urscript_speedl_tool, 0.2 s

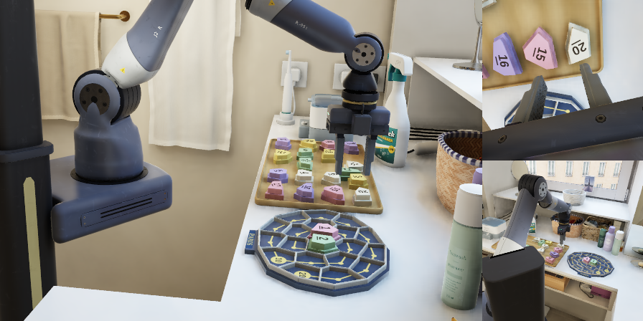R 230 333 1064, 0 100 0, 100 0 0, 44. Base. Camera 414, 1 29 96, 100 -4 0

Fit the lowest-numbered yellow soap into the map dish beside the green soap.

speedl(in_tool([0.206, 0.077, 0.026, -0.03, -0.04, -0.19]), a=5)
rq_move(154)
set_base([0.000, 0.000, 0.00])
